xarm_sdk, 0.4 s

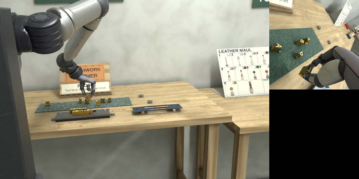R 458 -253 68, 0 0 -100, 31 -95 0, 5, tips 13 27 104, 14 50 106, 6 38 53, -9 36 47. Base. Camera -750 -312 435, 95 -12 -28, -14 -99 -3
arm.set_servo_cartesian([458.4, -253.4, 67.6, -179.8, 0.0, 18.3])
arm.set_gripper_position(48)
arm.move_thumb(13.1, 26.7, 104.2)
arm.move_index(13.8, 50.2, 105.7)
arm.move_middle(5.7, 37.6, 53.1)
arm.move_ring(-9.0, 36.4, 46.8)
base.move(0.0, 0.0, 0.0)

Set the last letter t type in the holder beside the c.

arm.set_servo_cartesian([428.9, -252.4, 67.7, -180.0, 0.4, -22.2])
arm.set_gripper_position(0)
arm.move_thumb(13.8, 38.6, 100.7)
arm.move_index(15.2, 38.6, 101.7)
arm.move_middle(5.7, 37.6, 53.0)
arm.move_ring(-9.0, 36.0, 46.8)
